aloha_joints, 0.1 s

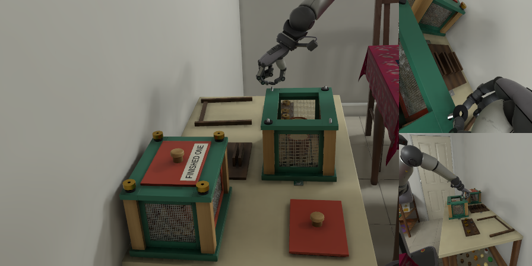R joints 143 42 22 104 -87 -29 47, 557 -211 175, 0 -1 -100, 100 10 0, 8, tips 15 24 91, 15 52 92, 6 36 56, -9 35 49. Torso joints 738. Base. Camera 826 1042 661, -3 -90 -44, -99 8 -9
[2.488, 0.741, 0.377, 1.814, -1.523, -0.506, 0.817, 0.09, 0.015, 0.024, 0.091, 0.015, 0.052, 0.092, 0.006, 0.036, 0.056, -0.009, 0.035, 0.049, 0.738, 0.000, 0.000, 0.000]

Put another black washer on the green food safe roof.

[2.483, 0.725, 0.372, 1.818, -1.545, -0.496, 0.866, 0.06, 0.015, 0.026, 0.089, 0.015, 0.050, 0.091, 0.006, 0.036, 0.056, -0.009, 0.035, 0.049, 0.738, 0.000, 0.000, 0.000]
